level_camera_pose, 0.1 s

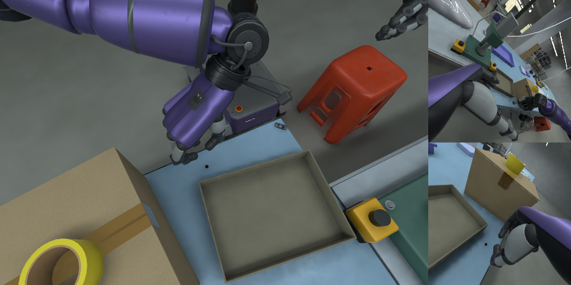R -51 598 260, 1 100 -3, -82 -1 -57, 12, tips 30 54 196, 30 109 198, 11 76 130, -17 70 116, -37 68 104. L 412 336 593, -94 17 -30, -34 -35 87, 168, tips 26 18 216, 37 -182 218, 7 -183 219, -22 -184 213, -49 -181 180. Camera 669, -2 90 44, 100 2 0
R487650315501600497418499443012t500500500i500500500m500500500r500500500l500500500 L603584398406517470466465587168t500500500i500500500m500500500r500500500l500500500

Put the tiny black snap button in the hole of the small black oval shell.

R487654315500600499418500443012r500501500
